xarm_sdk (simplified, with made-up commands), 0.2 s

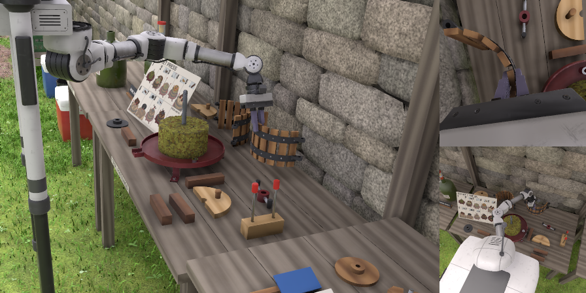R 876 -34 180, 1 -38 -93, -100 -4 1, 13. Base. Camera 55 -1439 794, 40 83 -40, 91 -40 7
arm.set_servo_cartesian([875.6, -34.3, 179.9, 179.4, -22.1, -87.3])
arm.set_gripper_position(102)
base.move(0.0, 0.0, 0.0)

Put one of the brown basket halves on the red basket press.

arm.set_servo_cartesian([850.1, -17.9, 225.9, 179.6, -22.2, -87.5])
arm.set_gripper_position(1)
base.move(-0.2, -0.1, 0.0)
